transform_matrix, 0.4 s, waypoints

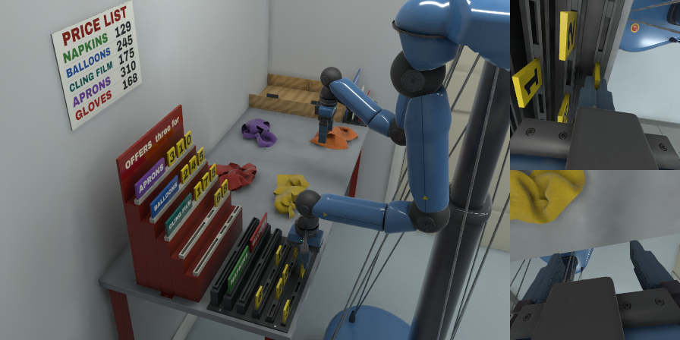R 371 -342 212, 0 0 -100, 0 -100 0, 94. L 298 196 56, 0 0 -100, -100 -1 0, 5. Base. Camera 66 1286 1097, 28 -79 -54, -94 -34 1
right matrix: 1.000 -0.001 0.001 0.371 -0.001 -1.000 0.001 -0.342 0.001 -0.001 -1.000 0.212; gripper: 0.094
left matrix: 0.011 -1.000 -0.002 0.298 -1.000 -0.011 0.003 0.196 -0.003 0.002 -1.000 0.056; gripper: 0.005
base: 0.000 0.000 0.000

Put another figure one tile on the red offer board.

left matrix: 0.011 -1.000 -0.001 0.319 -1.000 -0.011 0.004 0.195 -0.004 0.001 -1.000 0.117; gripper: 0.000
